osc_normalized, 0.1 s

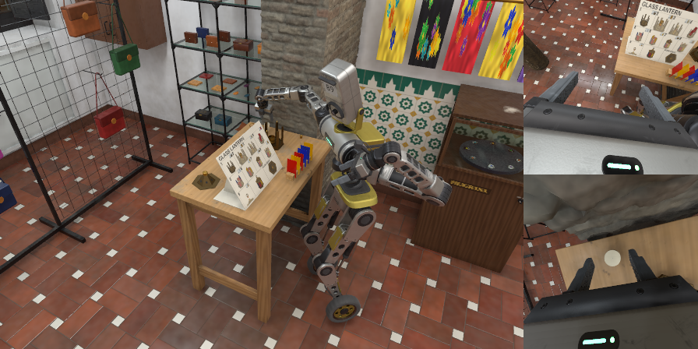R 234 -749 90, -25 -30 -92, -76 65 0, 62. L 205 335 406, 66 -41 -63, -58 -81 -9, 110. Base. Camera 713 1359 1223, -17 -79 -59, -98 21 -1

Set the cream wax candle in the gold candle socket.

[0.001, -0.002, -0.062, 0.000, 0.000, 0.000, -0.13, 0.000, 0.000, 0.000, 0.000, 0.000, 0.000, -1.00, 0.000, 0.000, 0.000]
